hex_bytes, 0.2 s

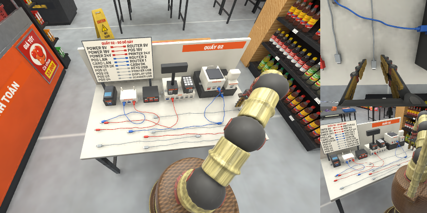R 629 905 623, 0 100 0, -13 0 99, 48. Base. Camera 1735, 0 82 58, 100 0 0

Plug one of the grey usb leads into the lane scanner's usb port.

7FD7FD876800800800C41800800800
